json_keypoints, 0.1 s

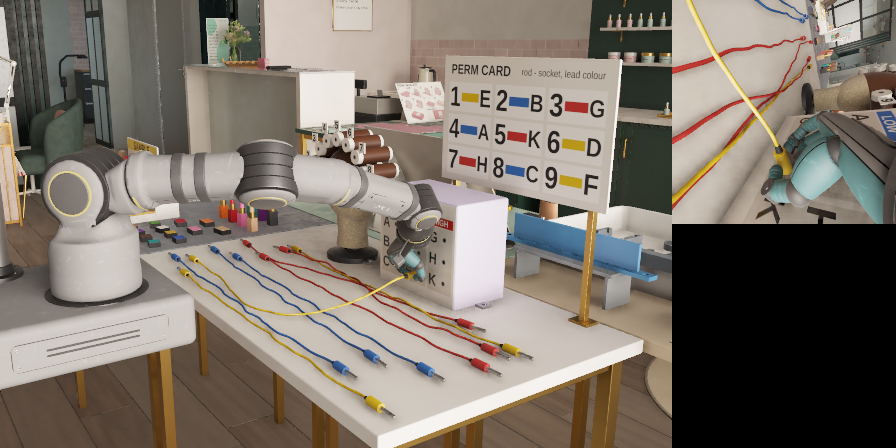R 647 -34 40, 47 0 -88, 0 100 0, 13, tips 15 22 90, 14 57 91, 5 37 58. Base. Camera -204 -1055 486, 53 81 -25, 83 -55 0
{"arm": {"points": [590.9, -33.8, 146.0, 647.3, -50.3, 40.1, 647.4, -17.6, 40.1], "thumb": [15.1, 21.7, 90.1], "index": [14.3, 56.8, 91.4], "middle": [5.1, 37.1, 57.8]}, "base": [0.0, 0.0, 0.000]}

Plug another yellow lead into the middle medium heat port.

{"arm": {"points": [568.3, -39.1, 167.5, 623.9, -57.3, 61.5, 625.3, -26.1, 61.6], "thumb": [14.5, 23.0, 90.5], "index": [14.0, 56.9, 91.5], "middle": [5.1, 36.8, 61.6]}}
